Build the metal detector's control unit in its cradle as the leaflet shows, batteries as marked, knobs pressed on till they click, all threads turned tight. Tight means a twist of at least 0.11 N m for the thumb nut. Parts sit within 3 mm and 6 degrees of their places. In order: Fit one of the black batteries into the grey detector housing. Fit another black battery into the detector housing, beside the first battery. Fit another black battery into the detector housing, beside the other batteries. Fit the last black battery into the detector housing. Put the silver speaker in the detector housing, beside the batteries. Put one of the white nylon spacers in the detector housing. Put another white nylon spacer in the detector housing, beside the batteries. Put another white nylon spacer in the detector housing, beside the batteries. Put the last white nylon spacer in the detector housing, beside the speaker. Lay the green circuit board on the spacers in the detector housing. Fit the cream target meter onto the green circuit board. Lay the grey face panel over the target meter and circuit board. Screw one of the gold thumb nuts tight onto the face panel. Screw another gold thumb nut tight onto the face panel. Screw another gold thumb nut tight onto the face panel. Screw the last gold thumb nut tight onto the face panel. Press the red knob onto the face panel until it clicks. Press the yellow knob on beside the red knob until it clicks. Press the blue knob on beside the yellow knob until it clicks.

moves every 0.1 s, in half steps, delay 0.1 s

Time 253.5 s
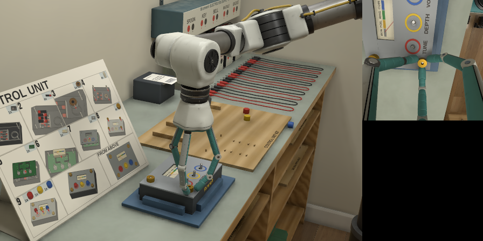C523 R510640492500600500579500438019t500484698i514508699m486507700e558568567

R502498499498338501500t500499501i502501500m498502500
R502498499498340501500
R502498499498340501500t500498501m499501500
R502498499500340500500i501500500
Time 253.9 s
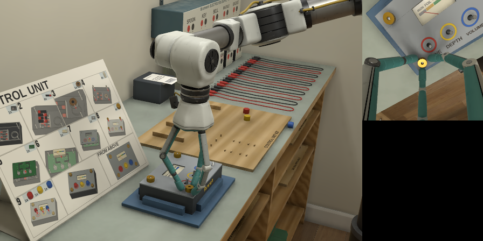C523 R510640492500600500599500512023t500483699i515509699m484509700e556564568

R502498499500338500500e496484500
R501498497500338500500
R504500498500338500500
R502498499500340500500
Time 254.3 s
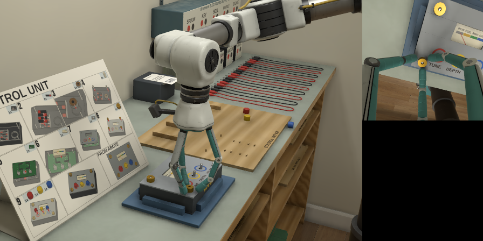C523 R510640492500600500553500585024t500482700i516509699m484509700e555561568

R501498497498340501500
R501498497500340500500
R502498499500338500500
R502498499500338500500
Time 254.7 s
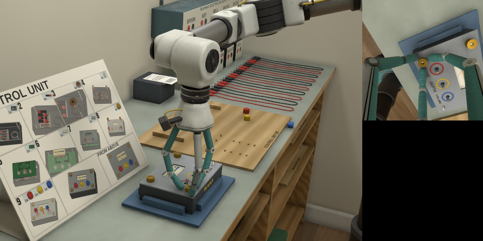C523 R510640492500600500457500590024t500482700i516509699m484509700e554557568

R502498499500338500500
R502500499500340500500e498494501
R502500499500340500500
R501498497500338500500t500503500i498499500m503499500
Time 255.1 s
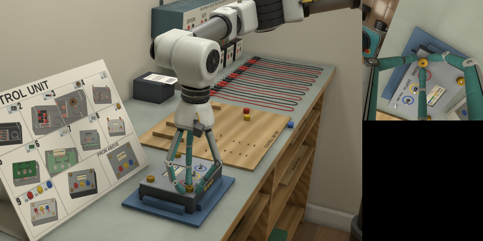C523 R510640492500600500406500533024t500482700i516509699m484509700e554555568

R502498499500338500500t500505500i496498500m505498500
R502498499500346500500t500505500i496498500m505497500
R502498499500388500500t500505500i496498500m504497500
Rt500505500i500499500m500499500
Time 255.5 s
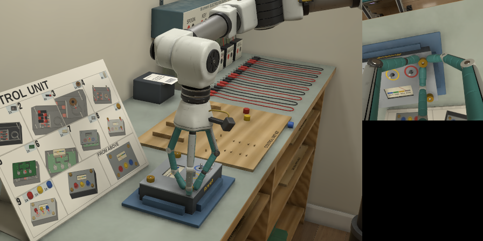C523 R510640492500600500414500449016t500487700i513508700m488507700e553553568

Rt500504498i496497498m505498498
R501498497500492500500t500509496i488493495m514494495
Rt500515494i481490492m522489491
Rt500516494i480489492m523488490
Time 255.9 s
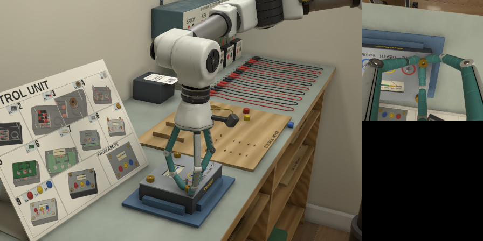C523 R510640492500600500424500435012t500489699i511506699m488506700e553553568

Ri481490492
R502498499500526500500i481491492
R502498499500574500500
R502498499500620500500
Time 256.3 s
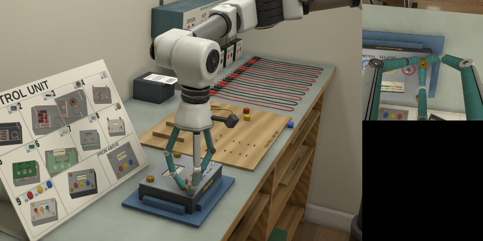C523 R510640492500600500420500439011t500489699i511505699m489507699e553553568

R502498499500646500500e504518498
R502498499500656500500t500514495i479493492m521486490
R502498499500660500500
R502498499500662500500t500512495i480495493m518487491
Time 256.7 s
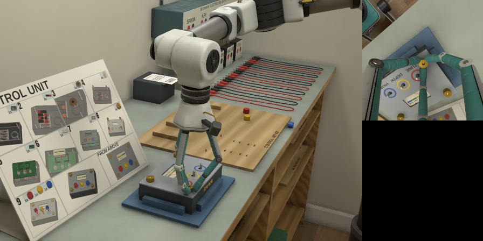C523 R510640491500600500401500513011t500490699i512505699m489507699e554555568

R502498499500662500500t500511496i482497494m516488492
R502498499500662500500t500513496i480496493m519487492
R503498501500662500500t500514495i478494492m521486491
R503498501500662500500m521486490
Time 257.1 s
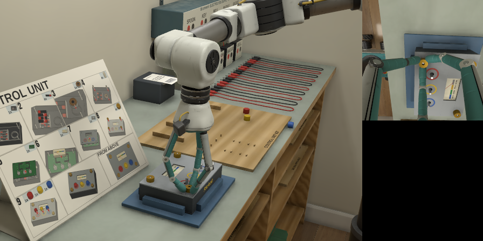C523 R510640491500600500448500586011t500489699i511506699m489507699e554557568

R503498501500660500500
R503498501500660500500e506522499
R503496501500660500500
R503496501500662500500
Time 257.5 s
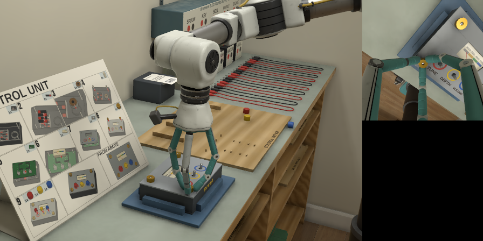C523 R510640491500600500534500594011t500489699i511506699m489506699e555559568

R504496500500662500500
R504498500500662500500i478495492
R504498500500662500500
R504496500499660498500
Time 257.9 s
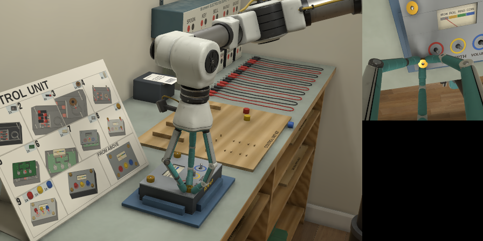C523 R509640492500600500595500532011t500489699i511506699m488506699e556563568

R505496497500660500500e508528494
R505496497500660500500
R505496497500662500500i480494492m522489490
R504496496500662500500
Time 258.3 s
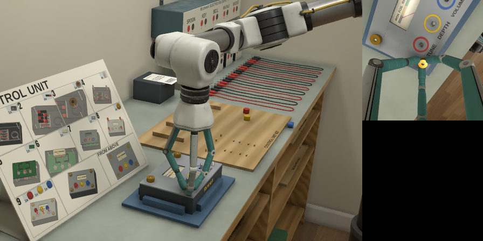C523 R510641492500600500578500437011t500489699i510507699m488505699e558568568

R503496496500662500500
R503496496500660500500
R503496496500660500500e513532487
R503498496500634500500
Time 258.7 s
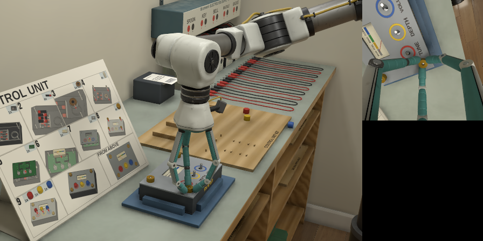C523 R510640492500600500511500401011t500489699i510507699m488506699e559571567

R501498497500588500500
hold
R501496497
hold
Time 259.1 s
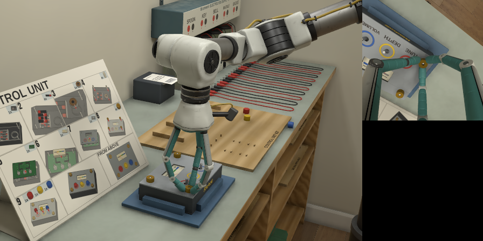C523 R510641492500600500463500407011t500489699i510507699m488506699e560574565

hold
R502496499500450500500t500510496i484495494m517491493
R502494499500400500500t500503499i495498498m506497498
R502494499500360500500t500499500i501500500m500501500
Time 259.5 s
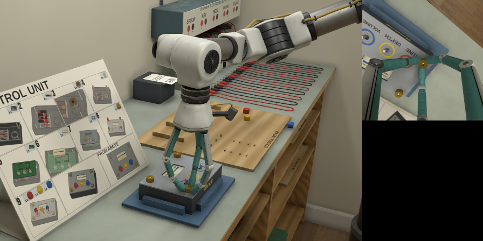C523 R510640492500600500474500403012t500489699i509508699m487505699e560574565

R501494497500346500500t500499500i502499500m500502500
R501496497500342500500t500499500i502500500m500502500
R502498499500340500500t500499500i502501500m500502500
R502500499500340500500t500497500i503502500m498502500
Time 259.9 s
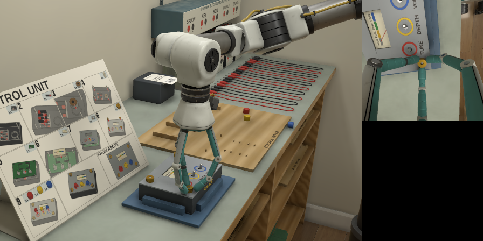C523 R510640492500600500554500416016t500486699i512508699m485507700e558569567

R502500499500340500500t500497499
R501498497500340500500e495482503
R502498499500338500500t500499500i501500500
R502498499500338500500t500499501i502500500
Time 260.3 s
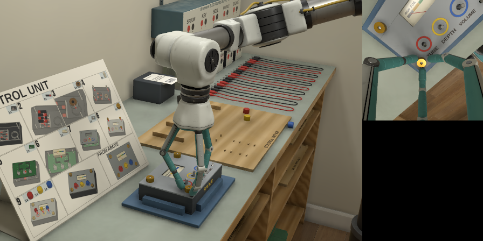C523 R510640492500600500599500489022t500483698i514510699m483509700e557565568

R502498499500338500500t500499501
R502500499500340500500
R501500497498340501500t500499500
R502498499498338501500
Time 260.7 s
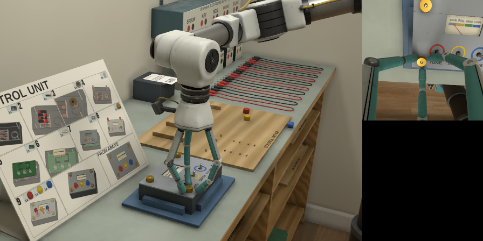C523 R510640492500600500570500571024t500482699i516510699m483509700e556561568

R502498499500338500500
R502498499500338500500
R502498499500340500500
R501498497500340500500e498492501
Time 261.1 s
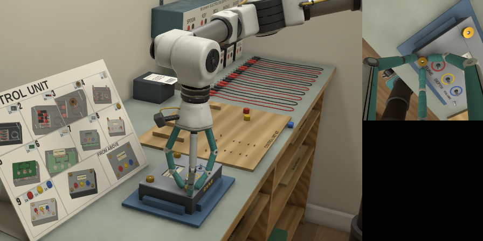C523 R510640492500600500488500599025t500481699i516510699m483509700e555558568

R502498499500340500500
R502500499500338500500
R502498499500338500500
R502498499500338500500
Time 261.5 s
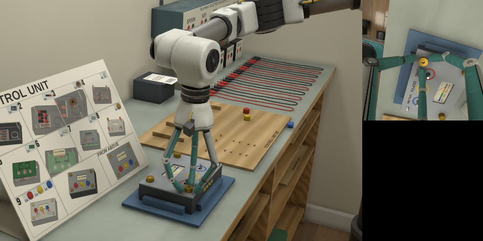C523 R510640492500600500415500553025t500481699i516510699m483509700e554556568

R501498497500338500500t500502500i499499500m504499499
R501498497500338500500t500504500i497498500m505497499
R502500499500348500500t500504500m505497500
R502500499500390500500t500504500i497498500m504498500
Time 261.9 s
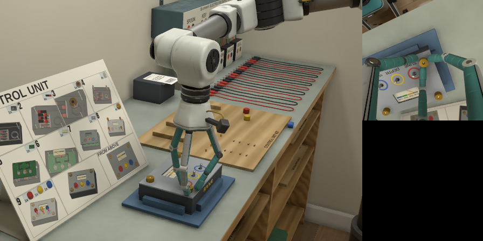C523 R510640492500600500406500467019t500484699i514508699m487507699e553554568

R502498499500436500500t500504500i496498500m500501500
Rt500504500i496498500
Rt500504500i501500500
Rt500505498i494495497m509495497
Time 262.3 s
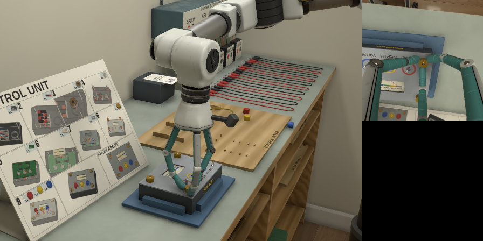C523 R510640492500600500424500435015t500488700i512508700m486508700e553553568

Rt500510496i485491494m517491494
R501498497500528500500t500510496i485491494m516491494
R501498497500576500500i485492494
R501498497500620500500e504516498
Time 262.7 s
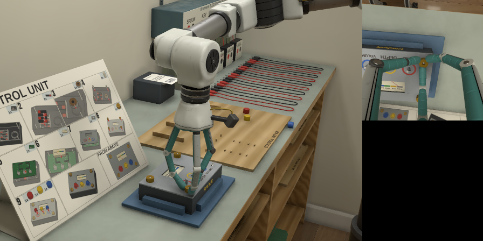C523 R510640492500600500420500440012t500489699i512506699m489507699e553553568

R502498499500646500500i485495494m514491494
R502498499500656500500i484496495m513490495
R502498499500660500500t500511496i483496494m514489494
R502498499500660500500t500510497i484497495m512489495
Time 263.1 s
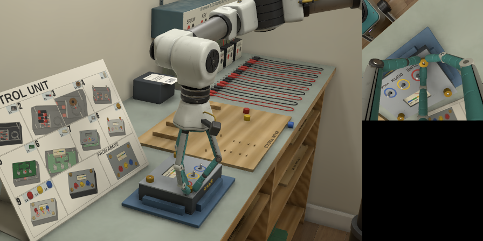C523 R510640491500600500401500513012t500489699i513505699m490508699e554555568

R501498502500662500500t500511496i481495494m514488494
R503498501500662500500t500513495i479494492m516487492
R503498501500662500500t500515494i478493491m519486491
R503498501502662499500e506522499
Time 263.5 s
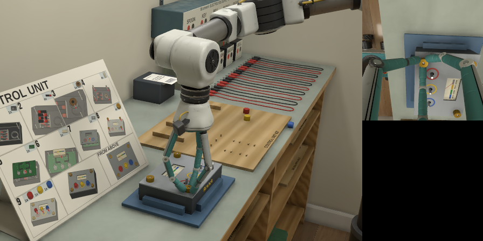C523 R510640491500600500448500586011t500489699i512505699m489507699e554557568

R503498501502660499500
R503498501502660499500
R504496503500660500500
R505496502500662500500
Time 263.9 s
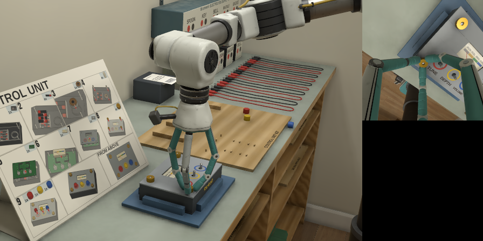C523 R510640491500600500534500594011t500489699i512505699m489506699e555560568

R504496503500662500500
R504498500500662500500i478495492
R504498500502662499500
R506496499502662499500e508526494
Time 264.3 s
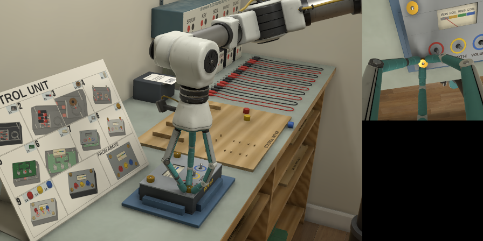C523 R509640492500600500595500532011t500489699i511505699m488506699e556562568

R506496499502660499500
R505496497500660500500
R505496497500660500500
R504496496500662500500i480493492m521488491
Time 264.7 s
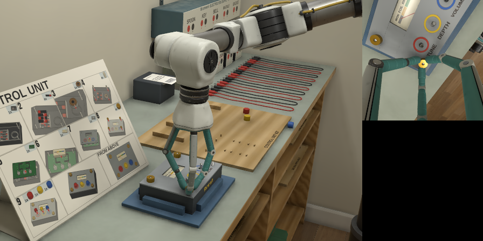C523 R510640492500600500584500446011t500489699i510506699m488505699e557566568

R504496496500662500500
R504496496500662500500
R503496496500660500500e514532488
R503496496500634500500
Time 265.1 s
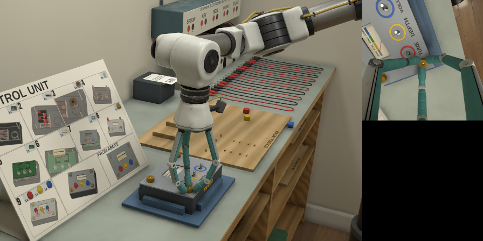C523 R510640492500600500511500401011t500490698i510506699m488506699e559570567

R501496497500586500500
R501496497500542500500t500509497i487496496m516492494
hold
hold
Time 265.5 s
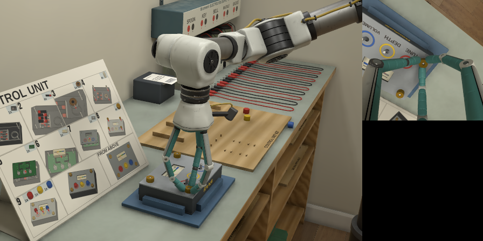C523 R510640492500600500463500407012t500489698i511507699m488506699e560574566

Ri486495495
R502498499500492500500t500507497i489496496m512493495
R502496499500452500500t500502499i496499499m504498499
R502496499500406500500t500499500i500501500m500501500
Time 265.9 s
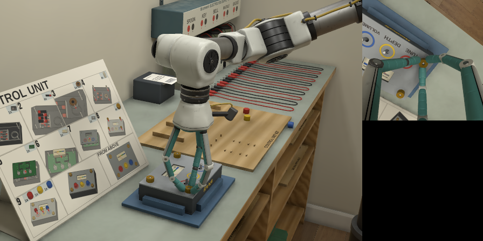C523 R510640492500600500465500406012t500489698i511506699m488506699e560574565

R502496499501368502500t500499500i501501500m499501500
R503498496500352500500t500499500i502500500m499502500
R504498498500346500500t500498500i503500500m499502500
R502500499500344500500t500496500i503501500m498502500
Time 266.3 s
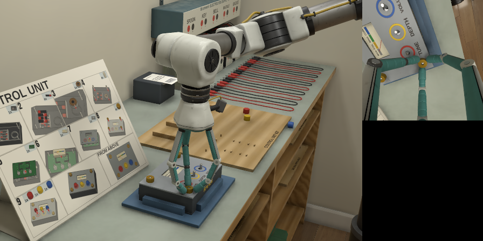C523 R510640492500600500533500405017t500487699i513508699m485508700e559570567

R500498500500344500500
R502500499500344500500
R501498497500344500500t500499500i501501500e495484503
R501498497500344500500t500499501
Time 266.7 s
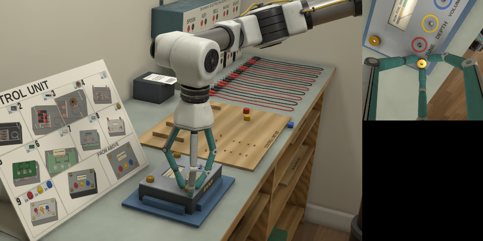C523 R510640492500600500593500464023t500483699i515509699m483509700e557565567

R502498499498344501500t500498501
R502498499500344500500i501500500
R502500499500344500500
R502500499500344500500
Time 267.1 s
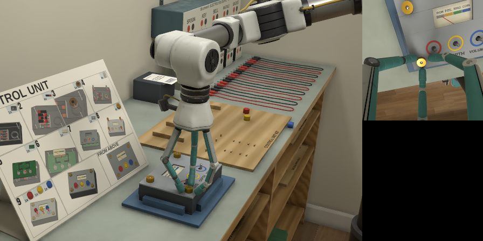C523 R510640492500600500588500547025t500481700i516509700m483509700e556563568

R502498499498344501500
R502498499500342500500
R500498500498342501500m501500499
R502498499500342500500
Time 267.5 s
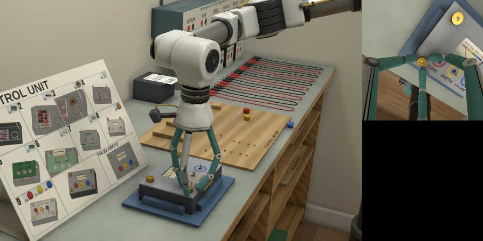C523 R510640492500600500521500598025t500481700i516509700m483510700e555559568

R501498497500344500500
R502498499500344500500
R502498499500344500500e497492499
R502500499500344500500
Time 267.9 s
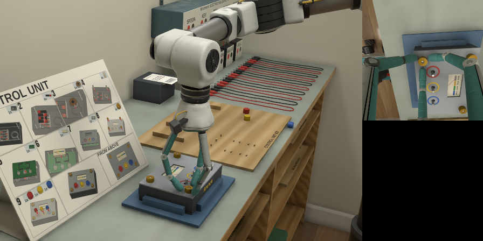C523 R510640492500600500439500579025t500481700i516509700m484509699e554556568

R502500499500344500500
R501498497500344500500t500503500i497499500m502499500
R501498497500344500500t500506500i496498500m504498500
R502498499500358500500i496498500
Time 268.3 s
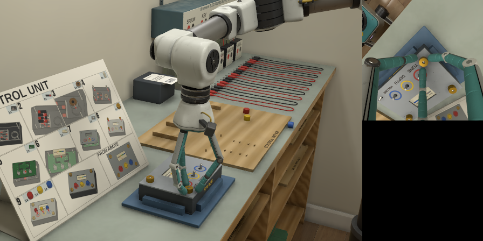C523 R510640492500600500400500504022t500483700i515509700m485509699e554554568

R502500499500438500500t500506500i496497500m503498500
R502500499500532500500t500505500i500499500m503498501
R502500499500606500500t500501500m504498501e504516498
R502500499500642500500t500505498i493496497m505497498
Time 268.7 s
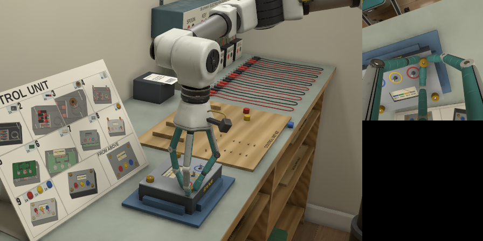C523 R510640492500600500403500477015t500488700i514508700m488507700e553553568

R502500499500654500500t500511495i483492493m511492494
R504500498500656500500t500517493i477489491m517487491
R501498497500656500500t500517493i476488490m517487491
R500498500500656500500t500511496i482492494m510492495
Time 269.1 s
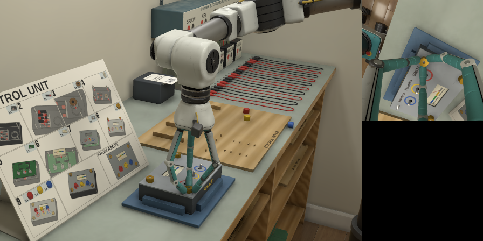C523 R510641492500600500417500556011t500490699i513507699m491506699e554556568

R500498500500656500500i484492494
R500498500500656500500i483492494m511494495
R501498502502656499500t500513496i480491493m513493495
R503498501502656499500t500515495i478490492m515492494e506520499
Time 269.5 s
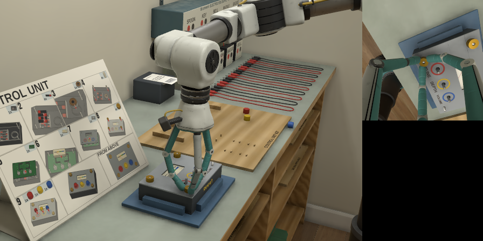C523 R510641491500600500500500600011t500489699i513507699m490505698e555558568

R503498501500656500500t500516494i477489491m518491493
R503498501500656500500
R503498501500656500500
R503498501502650499500i477490491m517491492
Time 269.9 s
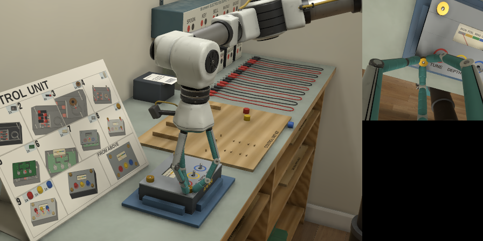C523 R510641491500600500568500573011t500489699i513506699m491505699e555561568

R504498503502610499500
R504498503i476493491m515489493
hold
R504498504500508500500i474495491m514488493
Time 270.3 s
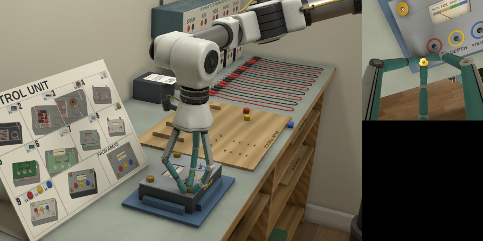C523 R510641491500600500597500523011t500489699i514504699m492507698e556563568

hold
Rt501517494i474496491m513487493
hold
R504498504500508500500t501523491i466491486m521482489
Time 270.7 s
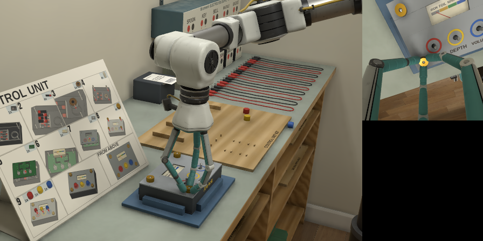C523 R510641491500600500597500522011t500489699i514505699m492506698e556563568

R504498504500520500500t501524489i464490484m523482487
R504498504500532500500t501524490m523481487
R506498504500540500500t501524490
R506498504502542499500
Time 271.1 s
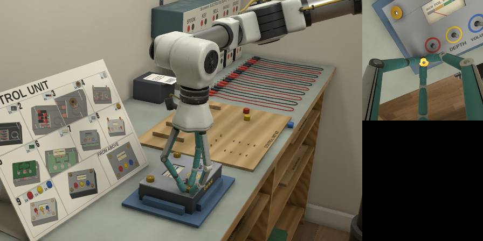C523 R509641491500600500599500511010t500490699i513505699m492506698e556563568

R506498504502544499500t501524490i463491485
R506498504500544500500
R506498504500544500500
R504496503500500500500t501523490i462492484m523480487
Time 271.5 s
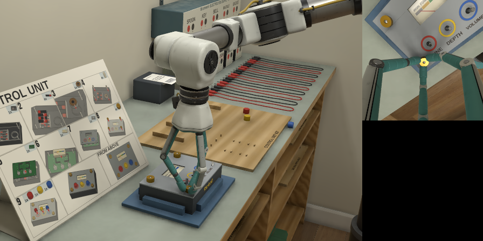C523 R509641491500600500599500487010t500490699i514505699m492507698e556564567

Rt501523490i463493484m524478486
Rt501523491i466494485
Rt501522491m528477484
Rt501522491
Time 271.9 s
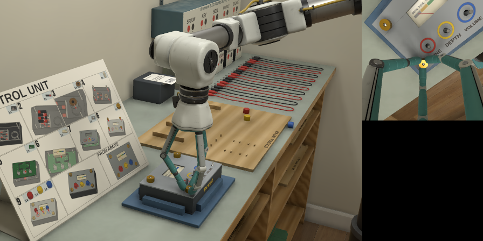C523 R509641492500600500599500490010t500491698i510506699m488507699e556563568

Rt501521492i470490486m527479486
Rt501510496i484497494m513490494
Rt500500499i500501500m500500501
Rt500499500i501501500m499500500
Rt500499500i501501500m499500500
Rt500499500i501501500m498501500
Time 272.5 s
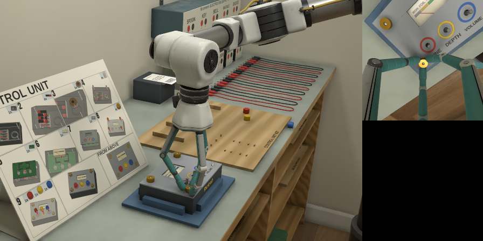C523 R509640492500600500600500490015t500488699i513507699m487508699e556563567

Rt500498500i501502500m497502500
Rt500494500i504503500m496502500
Rt500493501m498501500
Rt500495501
hold
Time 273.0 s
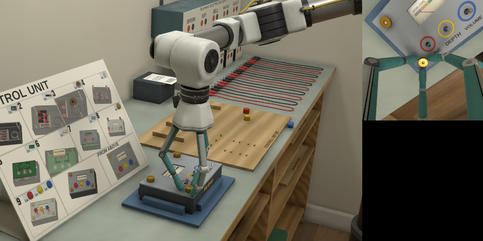C523 R510640491500600500600500490025t500482699i516509699m483510700e556563567

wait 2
R501482502500498500500
R503458510500496500500t500501500
R505438542500486500500t500503499i496498499m504497499
R507430586500470500500t500510497i487493496m513492496
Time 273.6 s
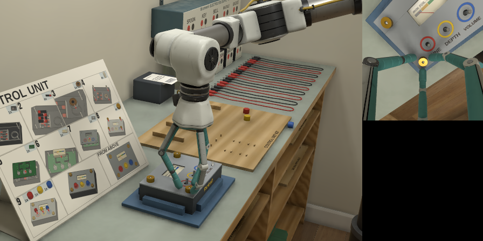C523 R510638492500600500600500491027t500480700i517510699m483510700e556562568

R510434627500456500500t500504499i495497499m505497499
R513440652500448500500t500497501i504502501m496503501
R516444662500446500500
R515446665500444500500t500497501
